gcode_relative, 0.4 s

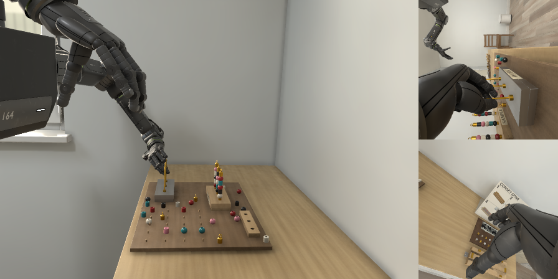R 434 -308 378, 0 0 -100, 100 0 0, 81, tips 13 -10 103, 18 89 104, 3 90 105, -11 90 102, -24 88 86. L 367 386 75, 69 -35 -63, 24 94 -26, 1, tips 12 -32 105, 20 -46 106, 6 -46 105, -8 -34 53, -18 -33 47. Base. Camera 608 -711 416, -8 98 -20, 100 9 3

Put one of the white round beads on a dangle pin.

T2 G91 G1 X0.0 Y0.0 Z0.0 A0.0 B0.0 C0.0 S16.4
T2 M100 (thumb) -0.1 6.6 -0.1
T2 M100 (index) 0.0 -7.2 0.0
T2 M100 (middle) 0.0 -6.6 -0.1
